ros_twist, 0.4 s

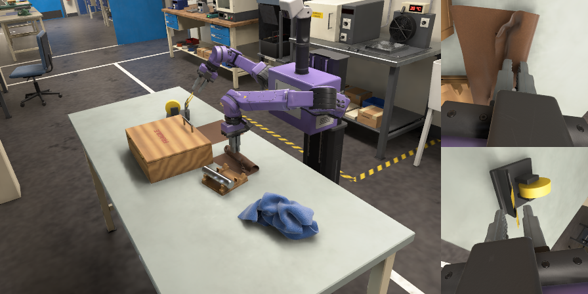R 447 -335 1039, 57 -25 -79, 72 -31 62, 25. L 510 145 927, 1 0 -100, -100 -3 -1, 10. Base. Camera 1118 1264 1644, -38 -79 -48, -88 47 -8

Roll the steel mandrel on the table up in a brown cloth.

right_twist: {linear: {x: 0.000, y: 0.000, z: 0.000}, angular: {x: 0.00, y: 0.00, z: 0.00}}
right_gripper: {position: 0.025}
left_twist: {linear: {x: -0.004, y: 0.000, z: -0.006}, angular: {x: 0.00, y: 0.00, z: 0.00}}
left_gripper: {position: 0.010}
cmd_vel: {linear: {x: 0.000, y: 0.000}, angular: {z: 0.000}}
